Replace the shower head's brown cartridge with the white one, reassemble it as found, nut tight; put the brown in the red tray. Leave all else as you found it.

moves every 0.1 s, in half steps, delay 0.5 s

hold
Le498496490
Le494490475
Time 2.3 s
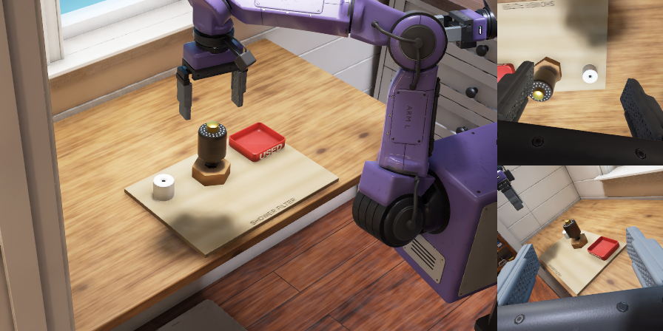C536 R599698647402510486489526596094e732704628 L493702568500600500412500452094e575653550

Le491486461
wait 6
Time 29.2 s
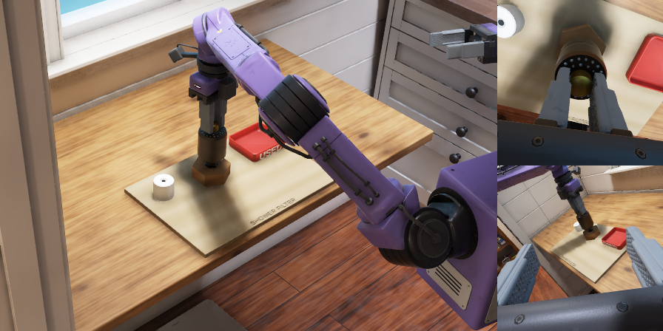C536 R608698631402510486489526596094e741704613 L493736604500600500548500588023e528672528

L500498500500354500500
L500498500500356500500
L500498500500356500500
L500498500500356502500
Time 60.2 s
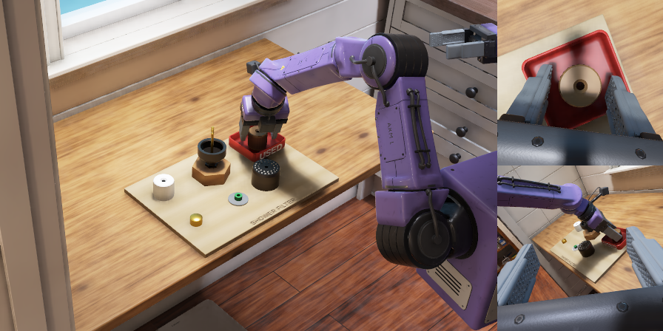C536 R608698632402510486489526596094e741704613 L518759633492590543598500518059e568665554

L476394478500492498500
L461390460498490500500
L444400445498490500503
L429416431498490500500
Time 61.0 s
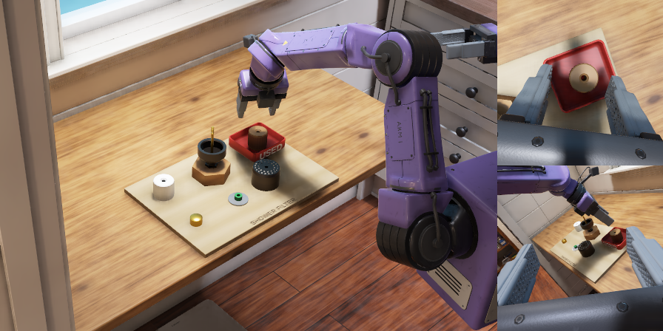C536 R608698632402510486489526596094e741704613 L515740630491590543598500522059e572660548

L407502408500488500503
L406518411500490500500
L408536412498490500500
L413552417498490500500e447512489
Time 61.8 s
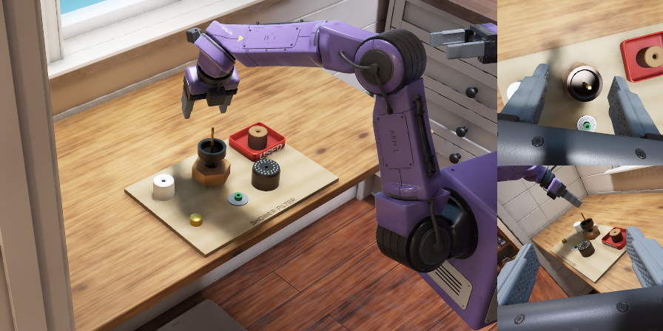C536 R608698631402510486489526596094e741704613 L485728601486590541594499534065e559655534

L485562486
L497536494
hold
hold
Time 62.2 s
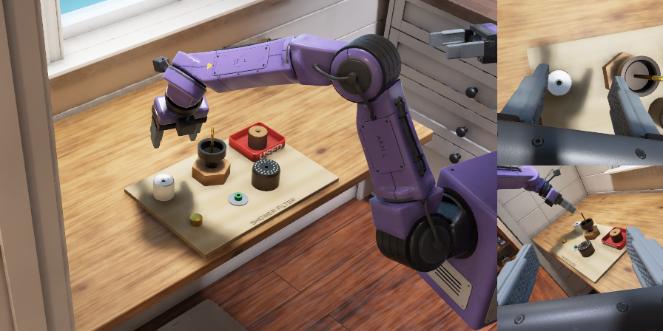C536 R608698631402510486489526596094e741704613 L473737590484590540592499539065e552657533

L500500500
hold
L500502502
L500516502
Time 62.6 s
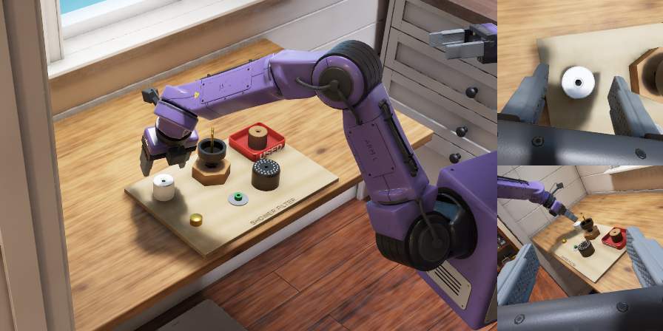C536 R607698631402510486489526596094e741704613 L469750586482590539591500542065e546660533

L502530500
L502544500
L500548498
L500542500
L500530498
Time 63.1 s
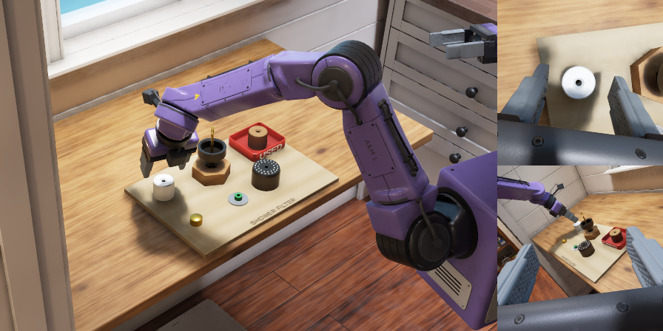C536 R607698631402510486489526596094e741704613 L469750586481590539591500542065e546660534

hold
L500506500
hold
L500500500500498500466
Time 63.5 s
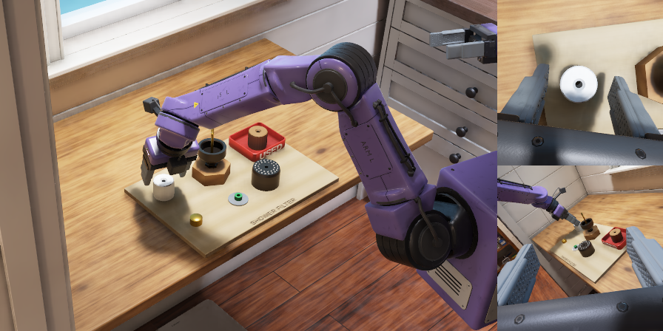C536 R607698631402510486489526596094e741704613 L469756586481590539591500542065e544662534

hold
hold
hold
hold
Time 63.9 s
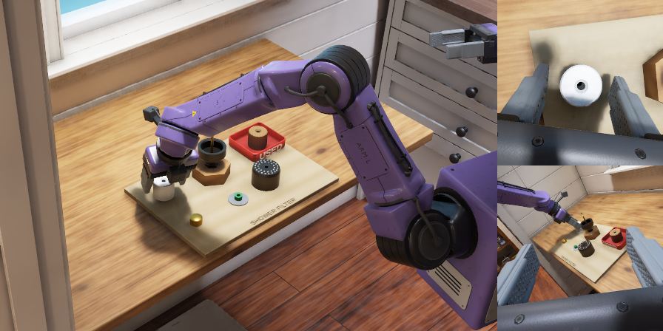C536 R607698631402510486489526596094e741704613 L469760586481590539591500542065e542663534

hold
L500488500
L502470502
L507430507
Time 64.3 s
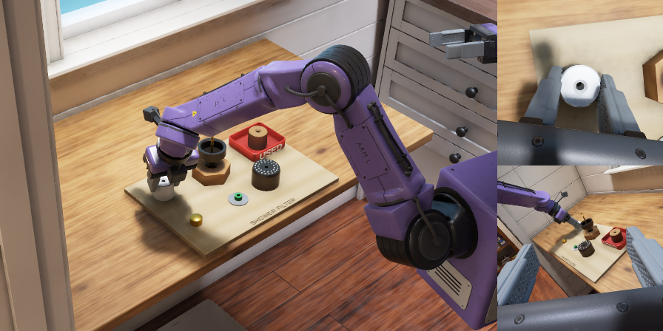C536 R608698631402510486489526596094e741704613 L469760586481590539590500543039e542663535

L516394513
L531370525
L546366535
L561374546
L573386557
L585408569e588490528
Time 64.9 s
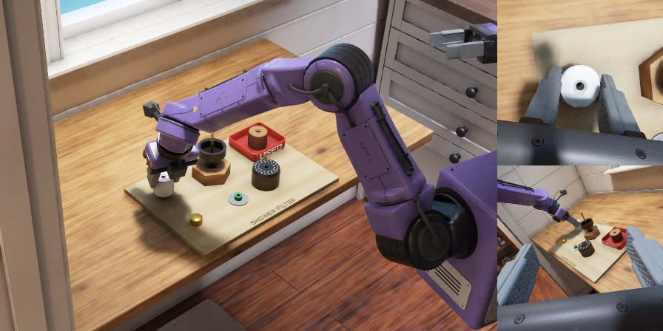C536 R607698631402510486489526596094e741703613 L470754587481590539590500543039e547660534

L592436574e585498536
L578484562e565506536
L552522542e535506525
L523534518
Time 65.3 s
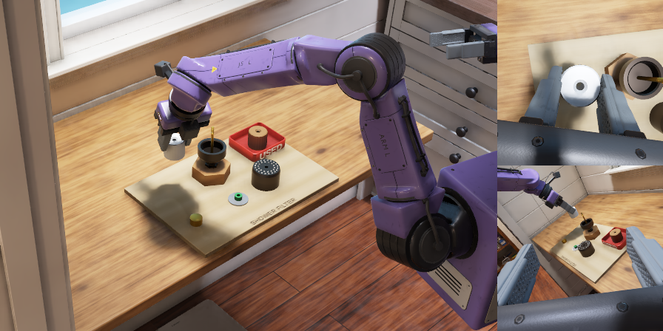C536 R608698631402510486489526596094e741703613 L476735591481590539590501543039e557656534

hold
hold
hold
hold
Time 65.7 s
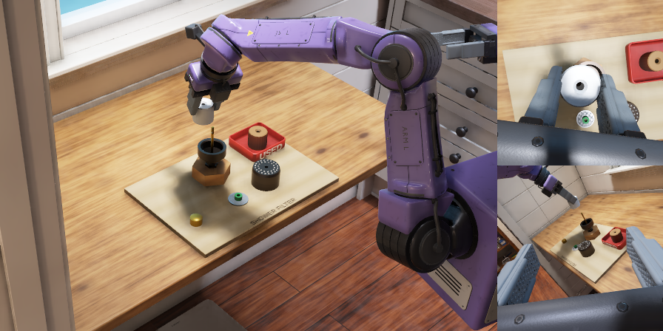C536 R608698632402510486489526596094e741704613 L490722603481590539590501543039e571655538

hold
L500508500
L502514500
L502522502
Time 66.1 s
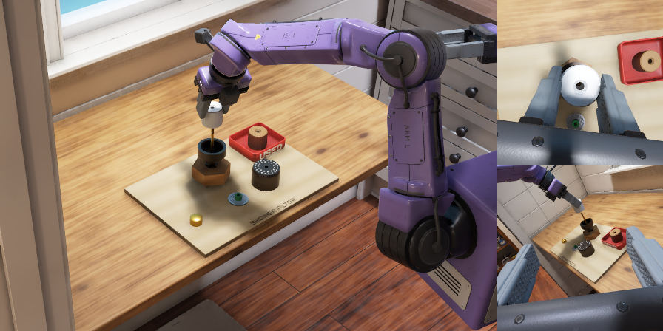C536 R607698631402510486489526596094e741704613 L493727605481590539590500543039e572655540

L502526502
L500538500
L500550500
L500558498
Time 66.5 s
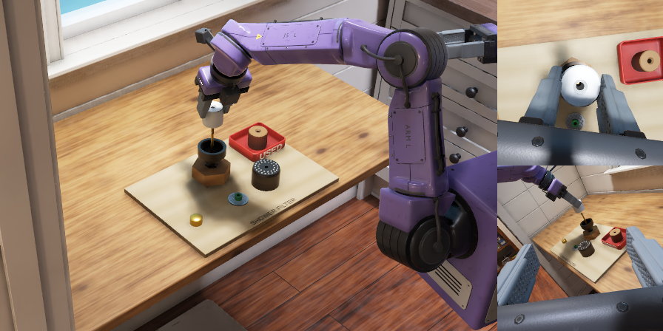C536 R607698632402510486489526596094e741704613 L493727605481590539590500543039e572655540

L500562500
L500556498
L500546500
L500534500
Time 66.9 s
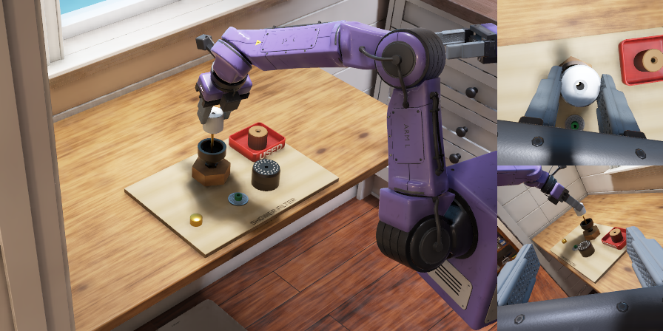C536 R608698632402510486489526596094e741704613 L493731605481590539590500543039e571656541

L502522500
hold
L500504500
hold
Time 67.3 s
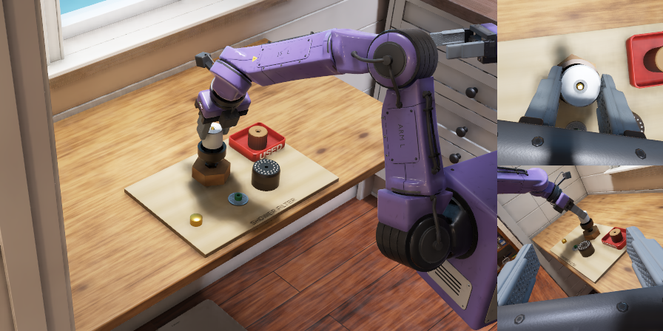C536 R608698632402510486489526596094e741704613 L493741605481590539590500543039e569657543

hold
hold
L500500500500500500519
hold
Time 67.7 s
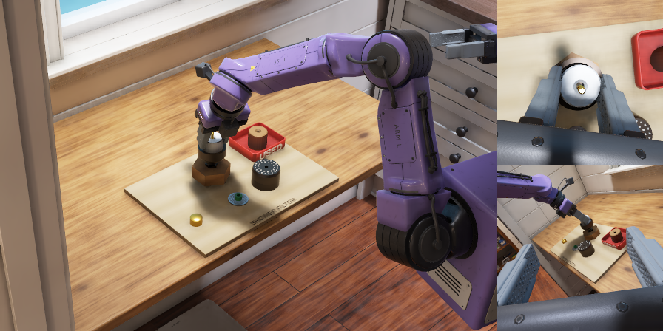C536 R607698632402510486489526596094e741704613 L493746605481590539590500543039e567658544

hold
hold
hold
L500492498
L500482498
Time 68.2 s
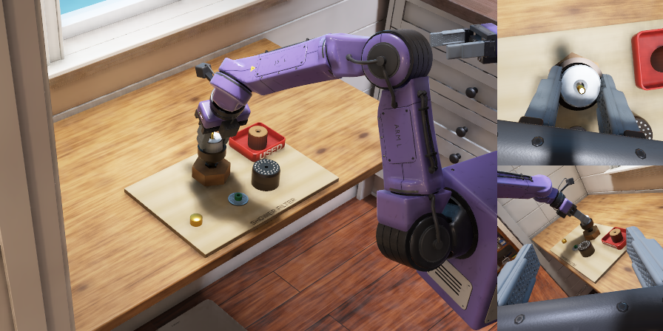C536 R608698631402510486489526596094e741704613 L493746605481590539590500543051e567658544

L500468500
L504456497500502500495
L518444477500504498500
L535444454498508498495
L553482430498510498500
L561532419496510499495e539478453
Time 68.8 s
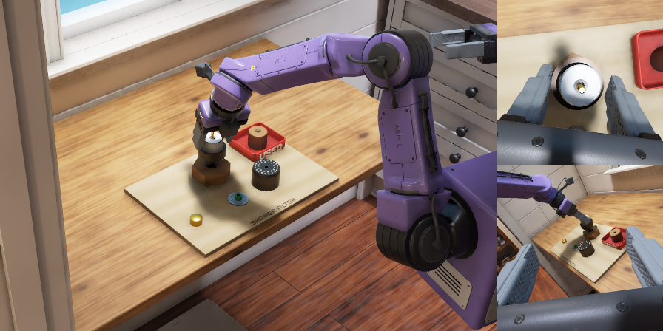C536 R607698632402510486489526596094e741704613 L493745605481590539590500543058e567658543

L561586421496510499500e514486463
L551610432496510499497e490492475
L535608454498510498500e465498486
L522588472e457502497
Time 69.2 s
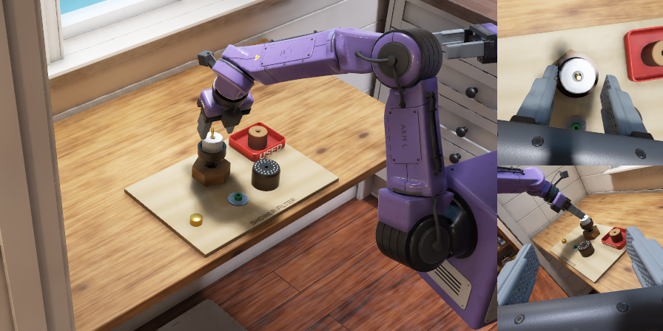C536 R607698632402510486489526596094e741704613 L495737602482590539591500542048e571655539

L510554486498504498500e468504501
L505526495e484502503
Le496502501
L502500500500500500500
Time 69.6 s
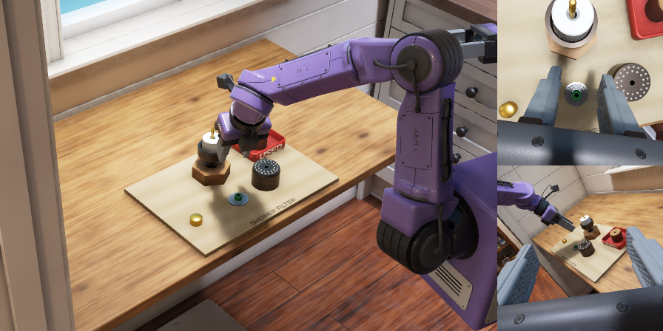C536 R608698631402510486489526596094e741704613 L505745589484591539593501536040e575652532

L500500500
hold
hold
L498516500
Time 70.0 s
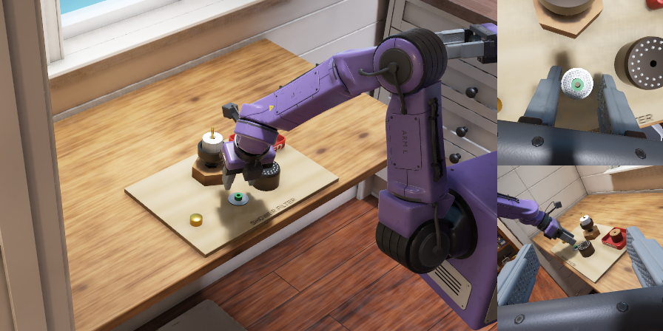C536 R607698631402510486489526596094e741704613 L508757586487591538594500533040e569652532

L498530500
L498538500
L498532498
L500524498
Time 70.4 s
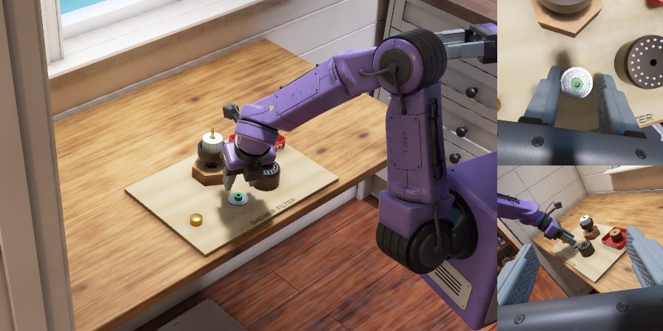C536 R608698631402510486489526596094e741704613 L508757586487591538594500533040e569652531

L502516498
L502510500
hold
hold
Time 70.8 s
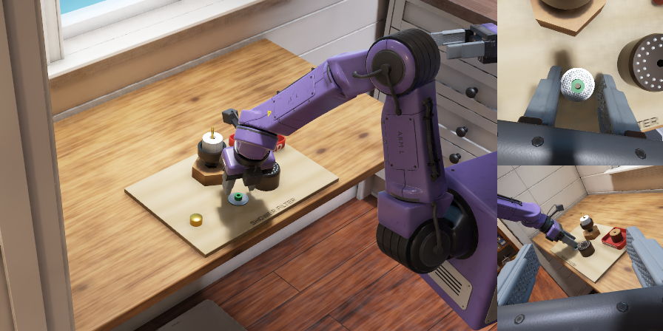C536 R607698631402510486489526596094e741704613 L507762586487591538594500533040e565653532

L500500500500500500468
hold
hold
hold
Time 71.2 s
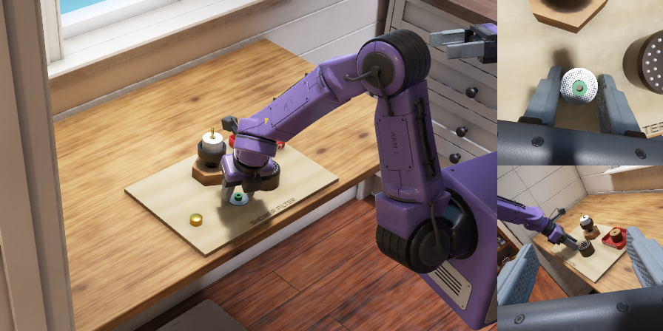C536 R608698631402510486489526596094e741704613 L507764586486591538594500533040e563653532

hold
hold
L500488500
L500470500
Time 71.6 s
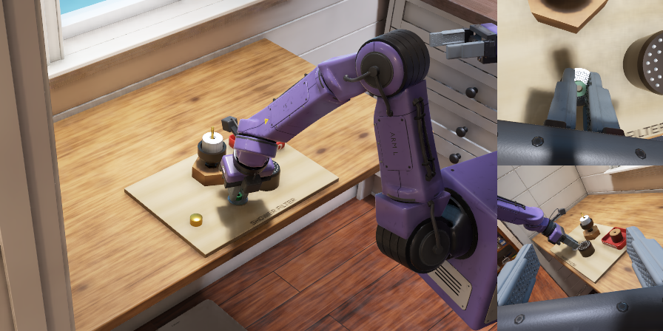C536 R608698631402510486489526596094e741704613 L508765586486591538594500533014e563654532

L495434505
L490400512
L482378523
L474372537
L464376549
L456386560
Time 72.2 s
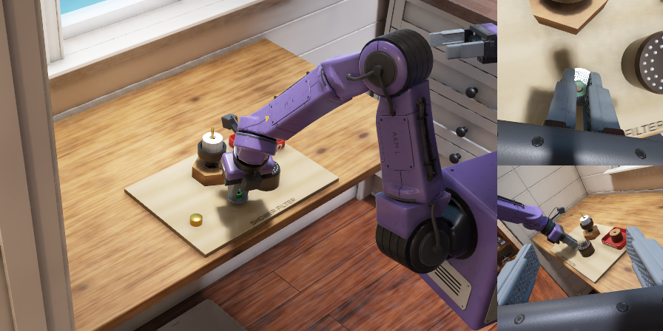C536 R607698632402510486489526596094e741704613 L507762586487591538594500533014e564653532

L445406572
L440434579
L450480565
L467518544
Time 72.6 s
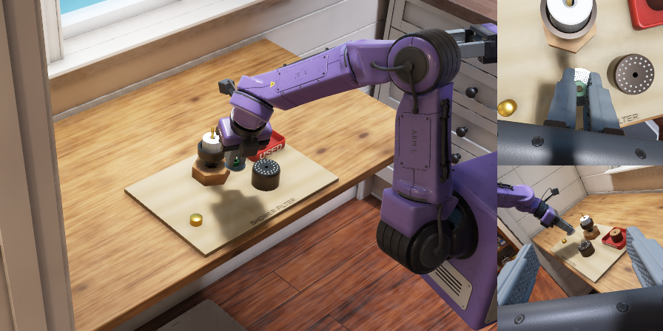C536 R608698631402510486489526596094e741704613 L505743590486591538594500533014e574651532

L485532519
L495520507
hold
hold
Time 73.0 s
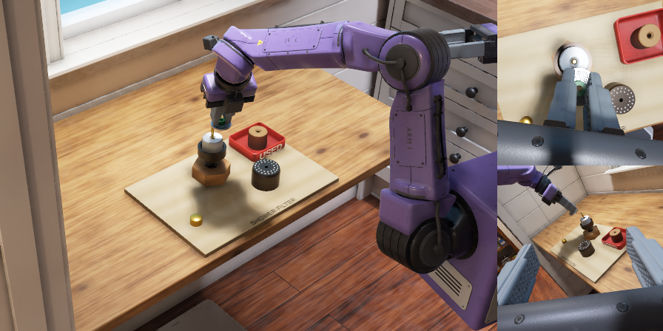C536 R608698631402510486489526596094e741704613 L495727603487592538594500533014e570655538

hold
L500508500
L500516500
L500522500
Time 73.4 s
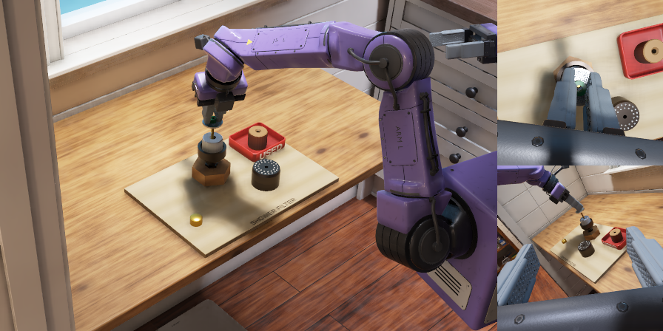C536 R607698631402510486489526596094e741704613 L493731606487591538594500533014e567656540

L500526500
L500530500
L500534500e496506511
L500532500e496506511
L500526500e498506511
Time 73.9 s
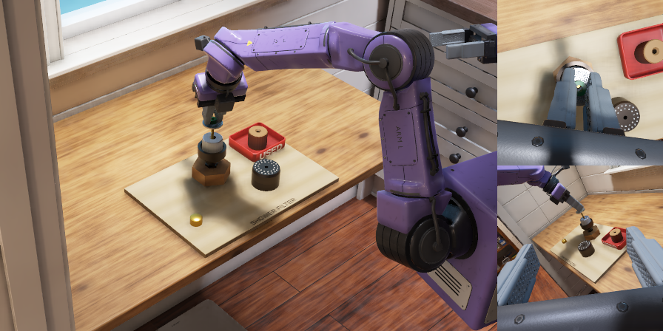C536 R608698631402510486489526596094e741704613 L493732606486591538594500533014e567656540

L500516500
hold
hold
hold
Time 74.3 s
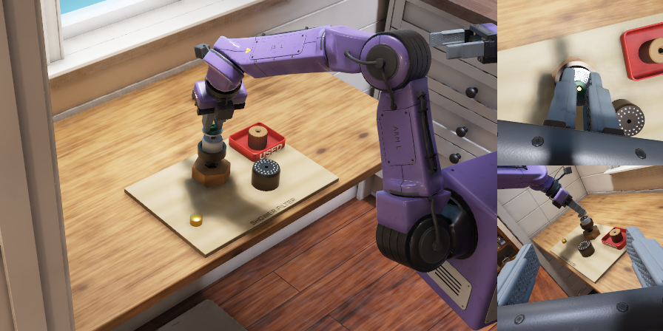C536 R608698631402510486489526596094e741704613 L493738606487591538594500533014e566657542

hold
L500500498500500500519
hold
hold
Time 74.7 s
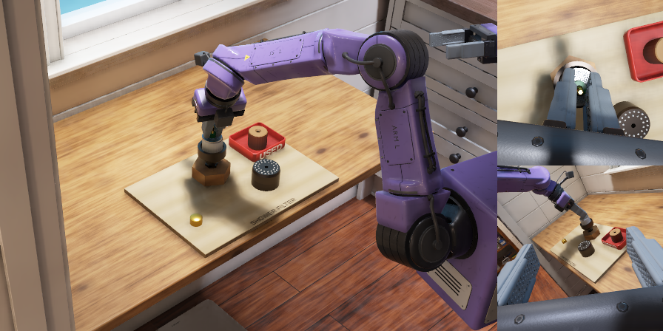C536 R608698631402510486489526596094e741704613 L493740606486591538594500533014e565658543

L500500500
L500492500
L500478500
L510450498500500500512
L530418495500496500500
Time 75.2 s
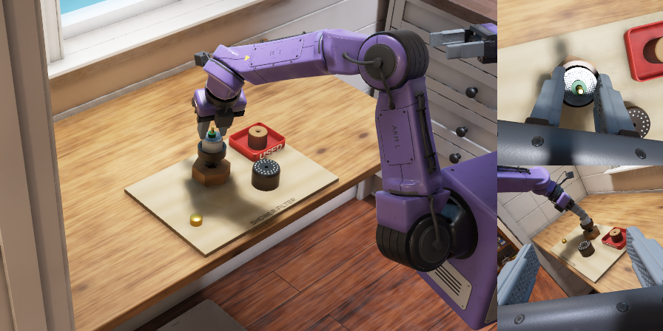C536 R608698631402510486489526596094e741704613 L493740606486591538594500533033e565658543

L561414490500494500511
L595434484500492500500
L614482480500492500512
L613528483500492500500
L579542487
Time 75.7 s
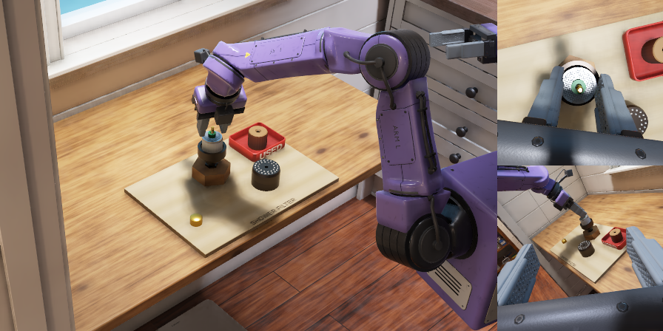C536 R607698632402510486489526596094e741704613 L493738606487591538594500533045e566657542

L541534493
hold
hold
hold
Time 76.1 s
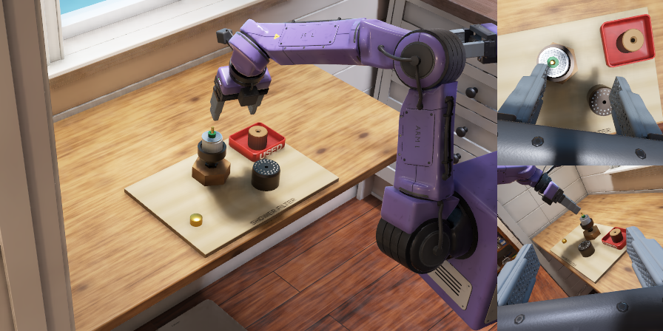C536 R608698631402510486489526596094e741704613 L506726603485591538593500537068e581653536

hold
L508528499498506498518
L513558496493514497500
L525582494491520497500e462496500
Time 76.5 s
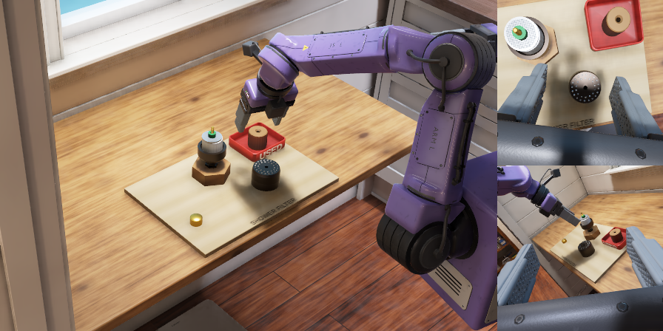C536 R607698632402510486489526596094e741704613 L516731602484591538592500539068e589653535

L532584495491520497500e457494497
L532572495493518497500e463496496
L526556496495514497500e474500504
L514532498
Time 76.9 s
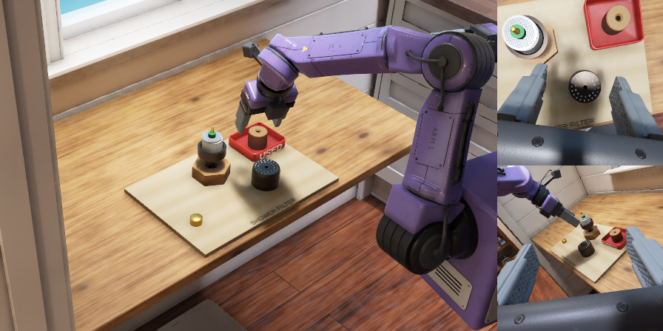C536 R608698631402510486489526596094e741704613 L516733602485591537593500538083e589653535

L506516499
hold
hold
hold
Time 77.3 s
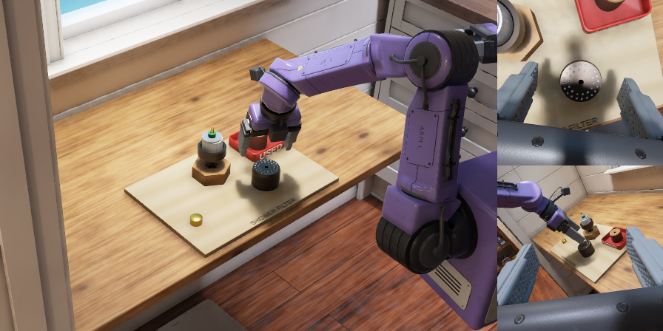C536 R607698631402510486489526596094e741704613 L521747601490593534596500527086e582653535

L500516500
L498532500500502502500
L498546500
L498548500
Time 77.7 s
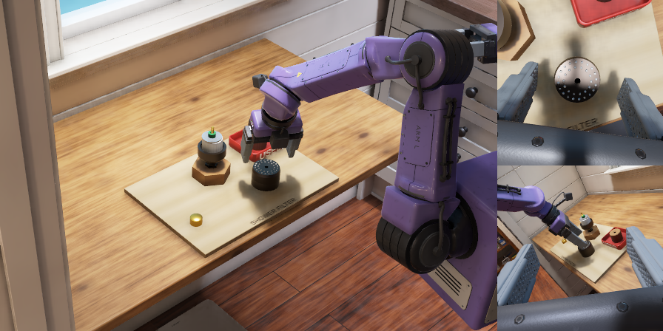C536 R608698631402510486489526596094e741704613 L522750601492594534597500525086e580653536

L500550500
L500548500
L500540500
L500528500
hold
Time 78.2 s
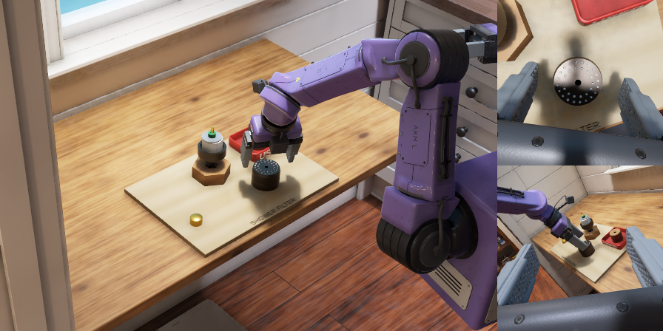C536 R608698631402510486489526596094e741704613 L522754601491594534597500524086e578653537

hold
hold
L500500500500500500463
hold
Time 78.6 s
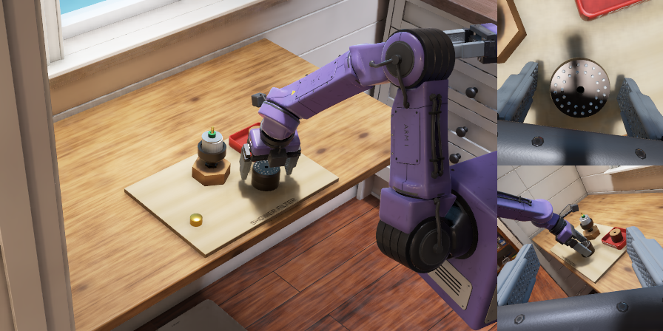C536 R608698632402510486489526596094e741704613 L522762601491594534597500524086e573655540

hold
hold
hold
hold
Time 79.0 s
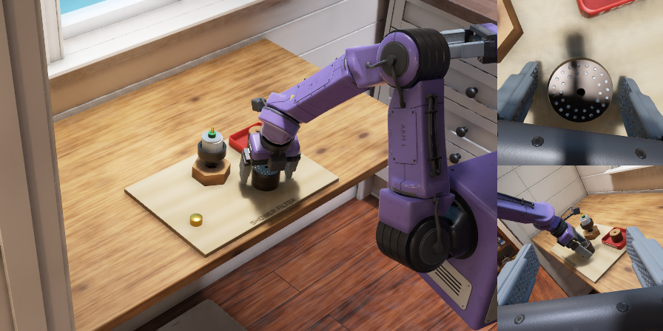C536 R608698631402510486489526596094e741704613 L522764601491594534597500524086e573655540

L500488498
L498470498
L490430502
L480396503
L465372506
L446368507
